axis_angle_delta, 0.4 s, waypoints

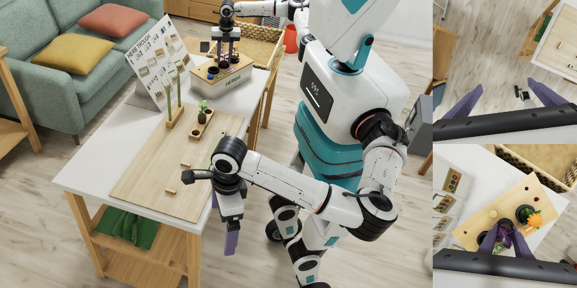R 254 -670 928, 0 1 -100, -98 20 0, 39. L 504 327 1088, 0 0 -100, 0 -100 0, 128. Base. Camera 660 810 1874, -18 -69 -70, -98 22 4

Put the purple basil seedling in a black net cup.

right position: 0.0 0.0 0.0; gripper: 5.4
left position: 0.0 0.0 0.0
base: 0.0 0.0 0.0
